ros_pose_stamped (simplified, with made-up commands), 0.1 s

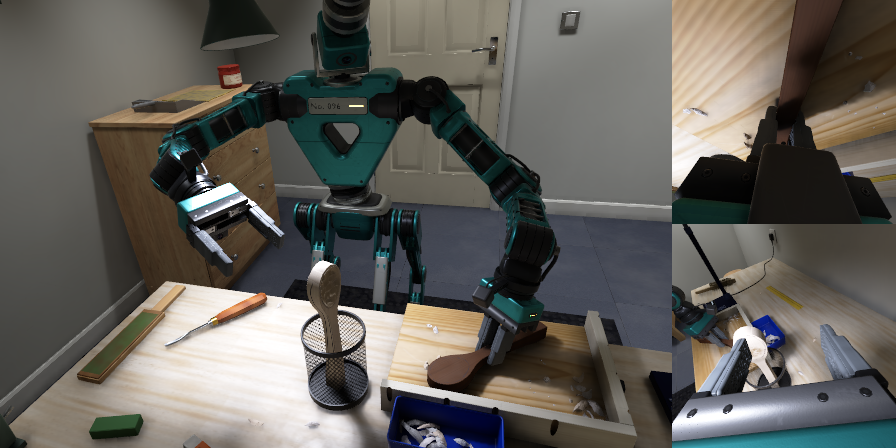R 678 47 288, 41 83 -37, 90 -44 0, 83. L 546 395 42, 18 -20 -96, 72 69 0, 19. Camera 1149 351 608, -83 -30 -47, -30 95 -8
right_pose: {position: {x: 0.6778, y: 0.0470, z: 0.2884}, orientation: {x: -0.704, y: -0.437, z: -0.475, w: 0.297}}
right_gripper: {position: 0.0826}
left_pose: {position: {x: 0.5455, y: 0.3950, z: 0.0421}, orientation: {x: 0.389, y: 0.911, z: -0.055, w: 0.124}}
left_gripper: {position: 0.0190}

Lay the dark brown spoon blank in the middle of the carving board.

right_pose: {position: {x: 0.6777, y: 0.0469, z: 0.2885}, orientation: {x: -0.704, y: -0.437, z: -0.475, w: 0.297}}
left_pose: {position: {x: 0.5453, y: 0.3960, z: 0.0361}, orientation: {x: 0.389, y: 0.911, z: -0.054, w: 0.124}}
left_gripper: {position: 0.0002}
